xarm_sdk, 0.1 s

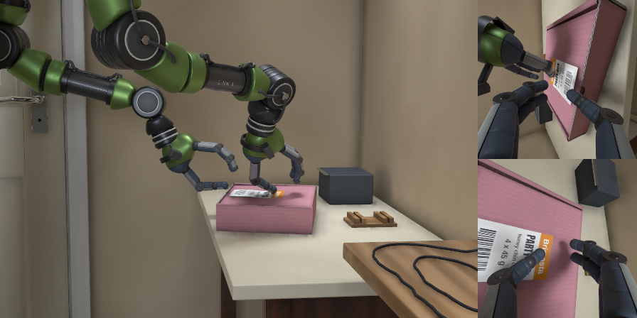R 568 -3 86, 55 28 -79, 84 -22 50, 38, tips 0 -28 145, 12 27 147, -12 27 146. L 456 53 97, 80 -43 -42, -37 19 -91, 28, tips 0 23 145, 12 -22 147, -12 -22 147. Base. Camera -86 -1463 366, 35 93 -14, 94 -35 1
right.set_servo_cartesian([567.9, -3.4, 86.3, 147.7, -21.1, 87.9])
right.set_gripper_position(256)
right.move_thumb(0.0, -27.7, 145.4)
right.move_index(11.5, 27.4, 146.7)
right.move_middle(-11.5, 27.4, 146.4)
left.set_servo_cartesian([455.7, 53.3, 96.7, -114.9, -0.3, -118.2])
left.set_gripper_position(187)
left.move_thumb(0.0, 22.7, 145.4)
left.move_index(11.5, -22.3, 147.0)
left.move_middle(-11.5, -22.1, 146.7)
base.move(0.0, 0.0, 0.0)

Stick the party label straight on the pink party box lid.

right.set_servo_cartesian([573.5, -7.7, 81.8, 147.6, -20.8, 87.9])
right.set_gripper_position(330)
right.move_thumb(0.0, -38.0, 146.5)
right.move_index(11.5, 27.1, 146.3)
right.move_middle(-11.5, 26.7, 146.4)
left.set_servo_cartesian([456.6, 74.4, 92.1, -114.9, -0.3, -118.2])
left.move_thumb(0.0, 23.1, 145.2)
left.move_index(11.5, -22.4, 146.9)
left.move_middle(-11.5, -22.2, 146.7)
